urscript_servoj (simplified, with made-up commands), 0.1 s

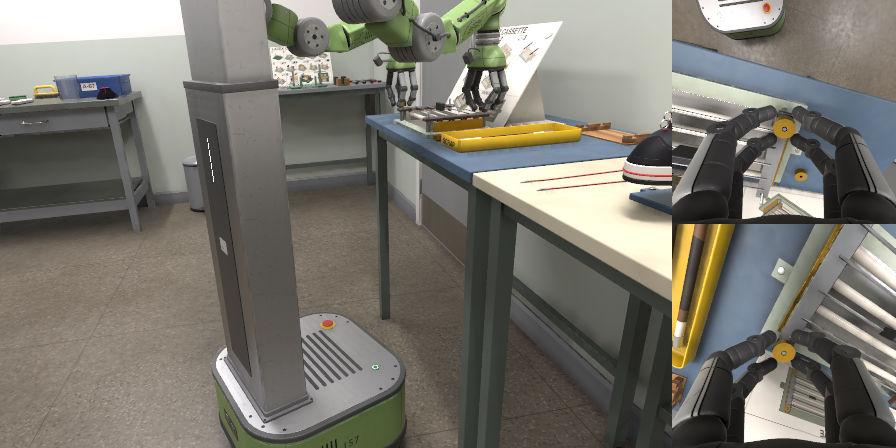R joints -13 10 39 62 122 145 36, 546 -89 890, 0 0 -100, -17 99 0, 16, tips 18 -16 146, 18 16 146, -18 16 147, -18 -16 147. L joints -2 -21 75 54 51 -136 -44, 483 181 890, 1 0 -100, 13 99 0, 16, tips 18 16 147, 18 -16 146, -18 -16 146, -18 16 146. Torso joints 726. Base. Camera -446 -997 1055, 46 81 -35, 86 -51 -6
right: servoj([-0.2278, 0.1750, 0.6841, 1.0864, 2.1316, 2.5364, 0.6203])
right: rq_move(223)
right: set_thumb([0.018, -0.016, 0.146])
right: set_index([0.018, 0.016, 0.146])
right: set_middle([-0.018, 0.016, 0.147])
right: set_ring([-0.018, -0.016, 0.147])
left: servoj([-0.0399, -0.3646, 1.3052, 0.9346, 0.8972, -2.3790, -0.7679])
left: rq_move(222)
left: set_thumb([0.018, 0.016, 0.147])
left: set_index([0.018, -0.016, 0.146])
left: set_middle([-0.018, -0.016, 0.146])
left: set_ring([-0.018, 0.016, 0.146])
set_torso([0.726])
set_base([0.000, 0.000, 0.0000])

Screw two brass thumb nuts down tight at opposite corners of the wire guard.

right: servoj([-0.2274, 0.1388, 0.7699, 1.0149, 2.1703, 2.4863, 0.1371])
right: rq_move(224)
right: set_index([0.018, 0.017, 0.147])
right: set_middle([-0.018, 0.016, 0.146])
right: set_ring([-0.018, -0.017, 0.147])
left: servoj([-0.0428, -0.3966, 1.3961, 0.8364, 0.8461, -2.3104, -0.2907])
left: rq_move(221)
left: set_thumb([0.018, 0.017, 0.147])
left: set_index([0.018, -0.017, 0.147])
left: set_middle([-0.018, -0.016, 0.147])
left: set_ring([-0.018, 0.016, 0.147])
set_base([0.000, 0.000, 0.0001])
